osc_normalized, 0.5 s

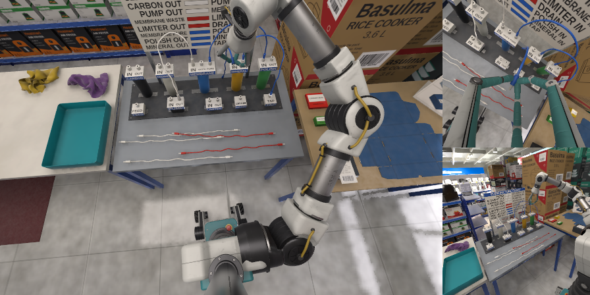R 693 -149 1212, 43 0 -90, 1 -100 0, 6, tips 0 -13 199, 3 6 197, -5 7 198. Base. Camera 159 -16 1736, 35 -5 -93, -16 -99 0

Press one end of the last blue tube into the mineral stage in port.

[-0.020, -0.005, 0.145, 0.006, -0.048, 0.000, 0.96, 0.000, 0.000, 0.000, 0.000, 0.000, 0.000, -0.001, -0.006, -0.004, 0.000, 0.000, 0.000]
